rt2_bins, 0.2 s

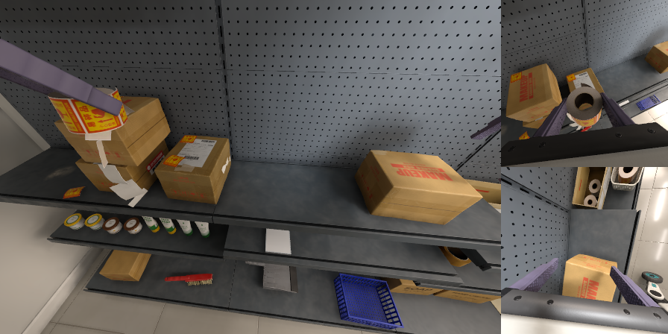R 552 -599 1106, 31 2 -95, -95 8 -31, 128. L 406 285 1272, 65 -21 -73, -31 -95 1, 77. Base. Head 5 41. Camera 154 7 1371, 75 6 -66, 8 -100 0

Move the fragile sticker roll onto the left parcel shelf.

0 128 128 128 128 128 128 0 127 166 128 129 128 133 110 128 128 128 128 128
